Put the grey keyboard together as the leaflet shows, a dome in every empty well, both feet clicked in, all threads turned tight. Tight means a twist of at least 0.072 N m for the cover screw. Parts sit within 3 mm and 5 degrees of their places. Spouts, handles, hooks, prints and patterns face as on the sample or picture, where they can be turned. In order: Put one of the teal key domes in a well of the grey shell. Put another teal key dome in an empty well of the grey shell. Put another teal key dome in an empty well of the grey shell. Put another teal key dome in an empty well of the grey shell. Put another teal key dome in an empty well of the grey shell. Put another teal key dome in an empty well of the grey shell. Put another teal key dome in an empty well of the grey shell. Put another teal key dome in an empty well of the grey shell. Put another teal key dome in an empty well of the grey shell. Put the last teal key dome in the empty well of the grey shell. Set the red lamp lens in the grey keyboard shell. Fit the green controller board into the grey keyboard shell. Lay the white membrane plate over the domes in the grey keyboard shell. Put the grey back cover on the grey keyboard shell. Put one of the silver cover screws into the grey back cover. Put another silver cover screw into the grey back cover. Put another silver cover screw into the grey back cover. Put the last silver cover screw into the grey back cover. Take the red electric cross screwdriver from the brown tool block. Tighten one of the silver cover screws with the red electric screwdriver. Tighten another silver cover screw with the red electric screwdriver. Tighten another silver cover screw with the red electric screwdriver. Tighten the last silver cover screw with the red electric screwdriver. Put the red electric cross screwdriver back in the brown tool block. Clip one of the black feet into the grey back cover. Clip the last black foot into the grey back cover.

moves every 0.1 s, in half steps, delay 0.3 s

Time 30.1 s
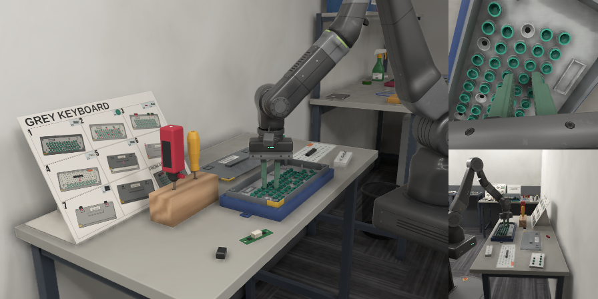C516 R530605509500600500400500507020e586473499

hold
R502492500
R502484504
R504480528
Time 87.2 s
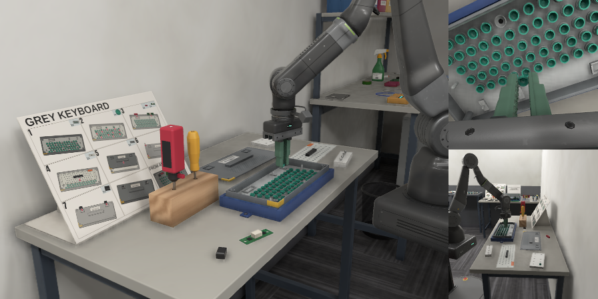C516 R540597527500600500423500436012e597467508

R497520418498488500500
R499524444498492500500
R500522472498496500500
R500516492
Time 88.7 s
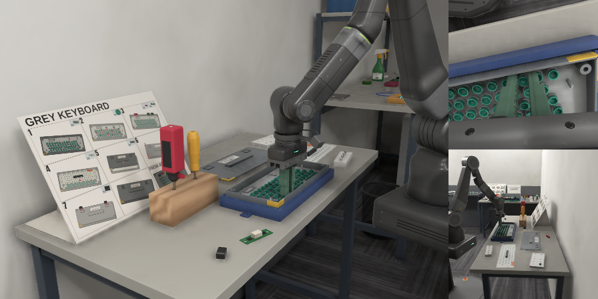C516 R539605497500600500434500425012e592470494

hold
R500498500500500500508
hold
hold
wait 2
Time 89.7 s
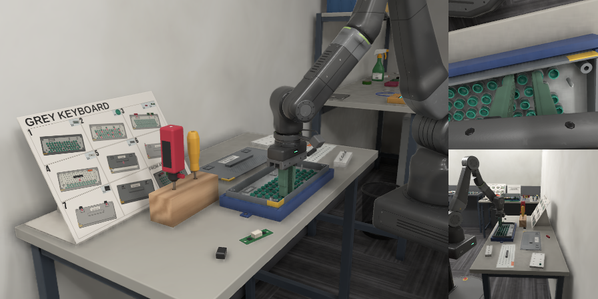C516 R539605497500600500434500425020e592470494

hold
hold
R502492502
R502484506
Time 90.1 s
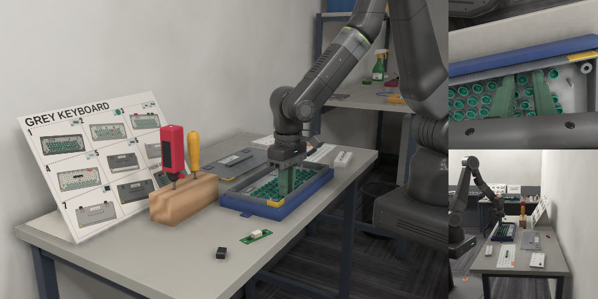C516 R539605497500600500434500425020e592470494

R504480530
R507482558
R507484586
R507488602
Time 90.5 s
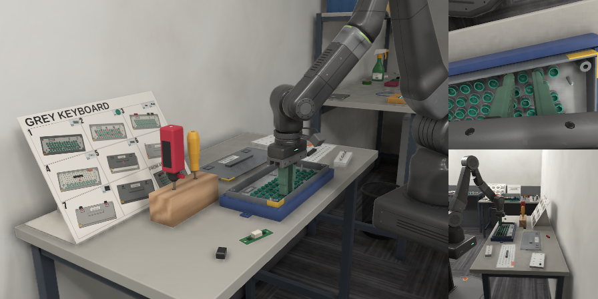C516 R539604497500600500434500425020e593470494

R507492610
R509496612
R509496612
R509496612
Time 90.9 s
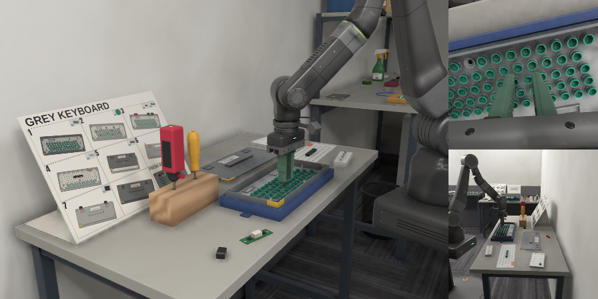C516 R540600514500600500434500425020e595468502

R509498610
R509498610
R507498610
R509498612
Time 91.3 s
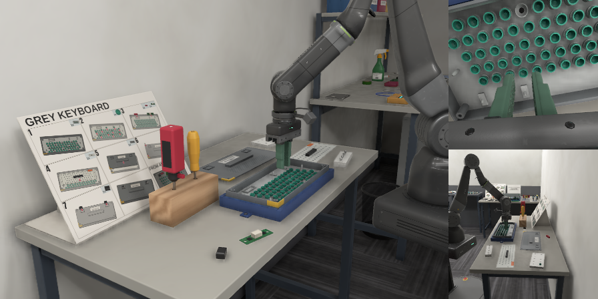C516 R542599537500600499434500425020e595469513

R509500610
R509498610
R509498610
R509498610
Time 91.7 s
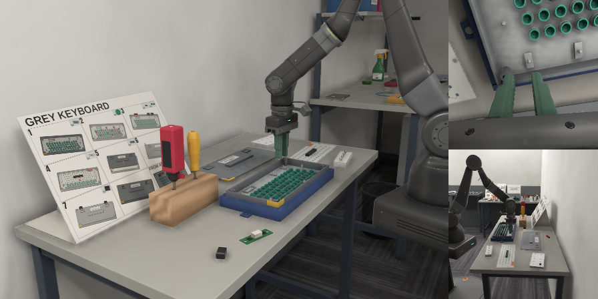C516 R544599561500600499434500425020e593471524

R509500608
R509500608
R509500608
R507500608
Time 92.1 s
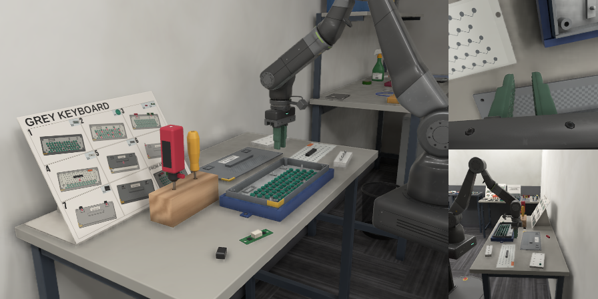C516 R545599584500600499434500425020e591475537

R507500608
R509500608
R509502608
R509504608
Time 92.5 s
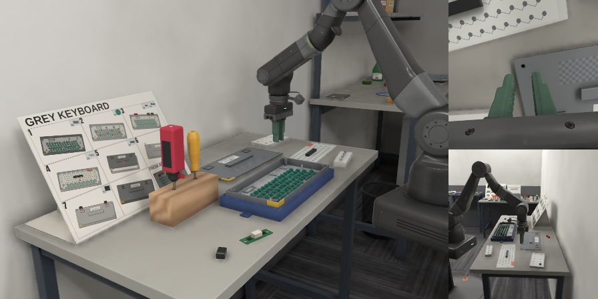C516 R547600608500600499434500425020e589482550

R509506608
R509508608
R507512608
R507516602
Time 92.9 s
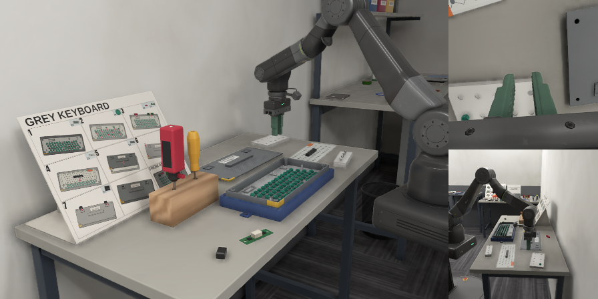C516 R548600631500600499434500425020e587492564

R507522580
R505526556
R502522528
R502514508
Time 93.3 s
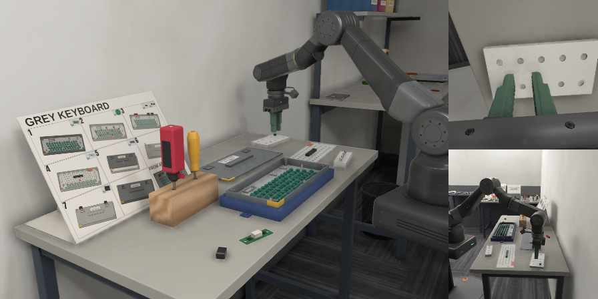C516 R550603654500600499434500425020e586506578

R500506498
R500506496
R500504498
hold
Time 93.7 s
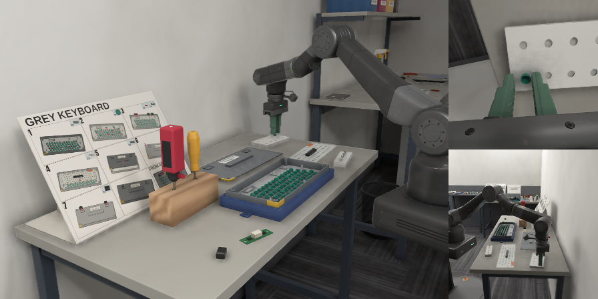C516 R551608662500600500434500425020e586514583

hold
hold
hold
hold
R500498496
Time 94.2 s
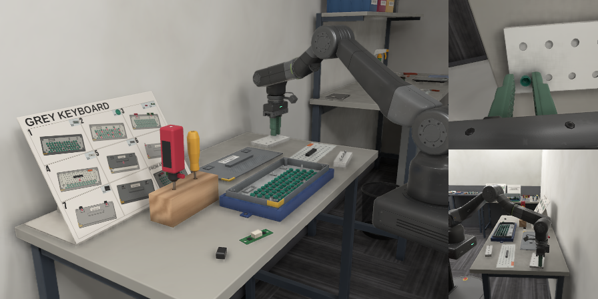C516 R551609662500600500434500425020e585515583

R500498494
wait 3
R498498500
R498498500500500500490
hold
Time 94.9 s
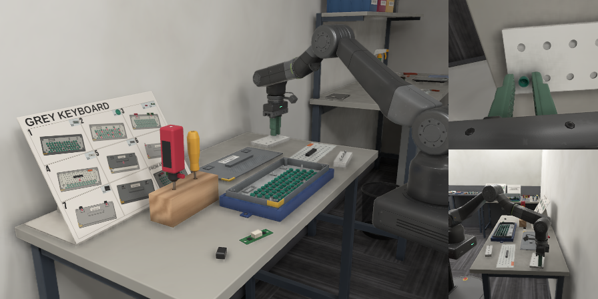C516 R550609661500600500434500425020e585514583

R500498498
hold
hold
hold
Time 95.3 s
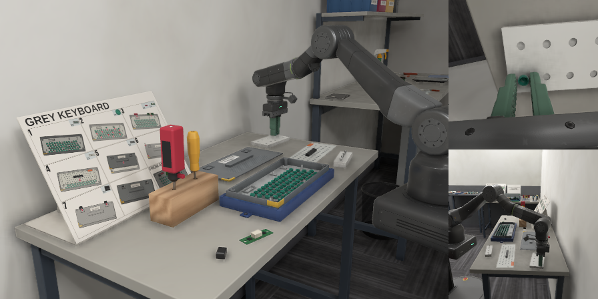C516 R550609662500600500434500425012e585515583

R500492498
R500482494
R502466476
R503456454
R503456424
R505468402
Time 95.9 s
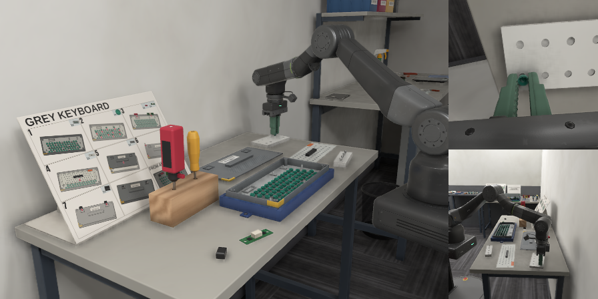C516 R550607661500600500434500425012e585514583

R505478390
R505484388500500500500
R505488388
R505490388
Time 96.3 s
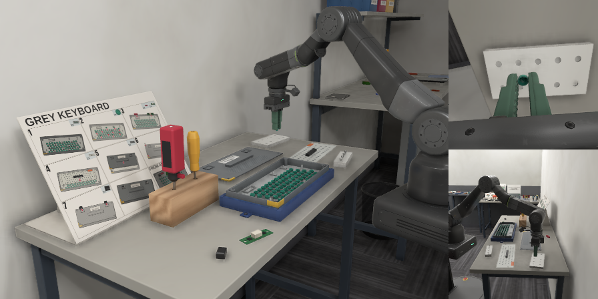C516 R550599647500600500434500424012e588499572

R507492388
R507494388
R505496388
R505496388
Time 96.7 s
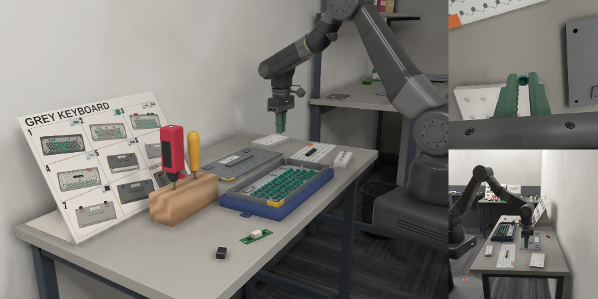C516 R551597623500600501434500424012e591485557

R505498388
R507498388
R507500388
R505500390
